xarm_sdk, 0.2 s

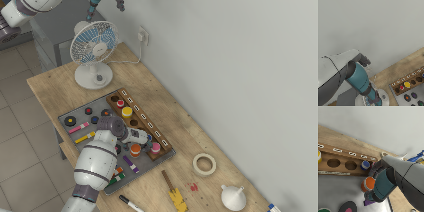R 767 -243 62, 0 0 -100, 87 -49 0, 55, tips 21 20 153, 33 95 154, 9 96 154. L 817 92 581, 0 0 -100, -100 0 0, 119, tips 21 14 152, 30 -130 154, 6 -130 154. Base. Camera 283 -814 1371, 44 43 -79, 79 -60 12
right.set_servo_cartesian([766.7, -243.4, 61.6, -179.8, 0.1, 60.4])
right.set_gripper_position(393)
right.move_thumb(20.9, 20.0, 153.2)
right.move_index(33.1, 95.0, 154.2)
right.move_middle(8.9, 95.7, 154.2)
left.set_servo_cartesian([816.8, 91.9, 580.7, 179.8, -0.1, -90.1])
left.set_gripper_position(850)
left.move_thumb(21.4, 13.5, 151.9)
left.move_index(29.9, -129.6, 153.6)
left.move_middle(5.8, -130.1, 154.5)
base.move(0.0, 0.0, 0.0)

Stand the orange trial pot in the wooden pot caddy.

right.set_servo_cartesian([766.6, -243.4, 61.7, -179.9, 0.1, 60.4])
right.set_gripper_position(333)
right.move_thumb(20.9, 25.0, 153.2)
right.move_index(34.2, 91.0, 154.2)
right.move_middle(8.9, 91.7, 154.2)
left.set_servo_cartesian([816.6, 91.7, 580.9, 179.8, -0.1, -90.1])
